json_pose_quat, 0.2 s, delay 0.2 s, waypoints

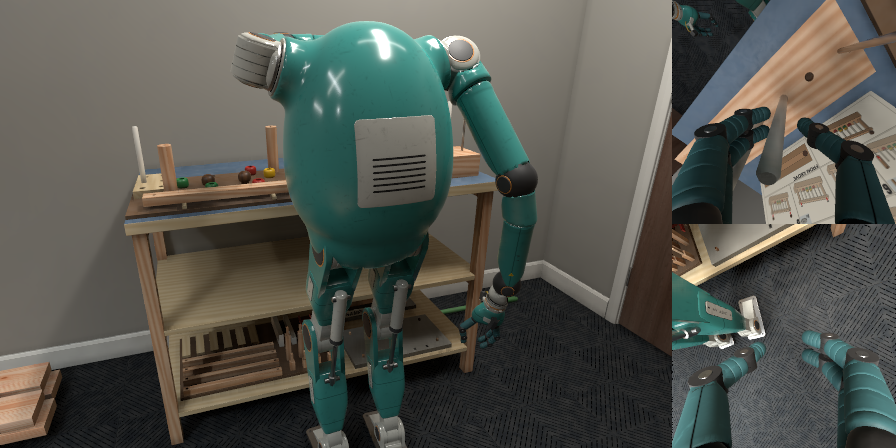R -99 -324 413, 30 13 -94, -24 -95 -21, 39, tips 0 -29 145, 12 28 147, -12 28 147. L 341 -190 990, -3 -4 -100, 72 69 -5, 29, tips 0 24 146, 12 -23 146, -12 -23 146. Base. Camera -1058 403 1237, 89 -28 -37, -31 -95 -1
{"right": {"position": [-0.099, -0.324, 0.413], "rotation": [0.087, -0.976, 0.138, -0.142], "gripper": 0.039, "thumb": [0.000, -0.029, 0.145], "index": [0.012, 0.028, 0.147], "middle": [-0.012, 0.028, 0.147]}, "left": {"position": [0.341, -0.190, 0.990], "rotation": [0.008, -0.391, -0.920, 0.025], "gripper": 0.029, "thumb": [0.000, 0.024, 0.146], "index": [0.012, -0.023, 0.146], "middle": [-0.012, -0.023, 0.146]}, "base": [0.000, 0.000, 0.000]}

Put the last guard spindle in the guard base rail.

{"right": {"rotation": [0.087, -0.976, 0.138, -0.144], "index": [0.012, 0.028, 0.146], "middle": [-0.012, 0.028, 0.146]}, "left": {"position": [0.341, -0.190, 1.030], "gripper": 0.030, "thumb": [0.000, 0.025, 0.146], "middle": [-0.012, -0.024, 0.146]}}
